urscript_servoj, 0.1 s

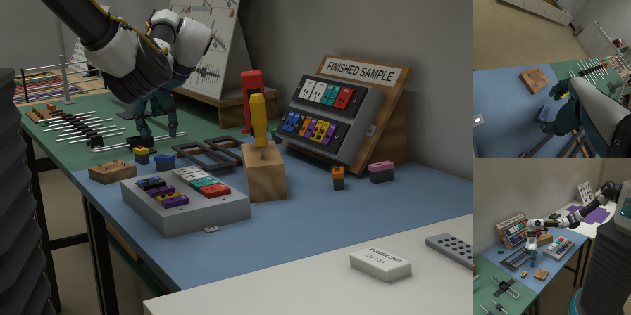R joints 24 29 78 60 -85 -59, 498 -346 97, -1 1 -100, 56 83 0, 55, tips 14 12 125, 23 82 125, 6 82 125, -10 40 66, -21 39 59. Torso joints 443. Base. Camera -1195 -470 455, 97 -2 -25, -5 -99 -10
servoj([0.4122, 0.5127, 1.3654, 1.0526, -1.4887, -1.0359])
rq_move(108)
set_thumb([0.014, 0.012, 0.125])
set_index([0.023, 0.082, 0.125])
set_middle([0.006, 0.082, 0.125])
set_ring([-0.010, 0.040, 0.066])
set_little([-0.021, 0.039, 0.059])
set_torso([0.443])
set_base([0.000, 0.000, 0.0000])

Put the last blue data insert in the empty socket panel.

servoj([0.4601, 0.4566, 1.2095, 0.9719, -1.3875, -1.0854])
rq_move(107)
set_thumb([0.015, 0.011, 0.125])
set_middle([0.006, 0.083, 0.125])
set_base([0.000, 0.000, 0.0003])
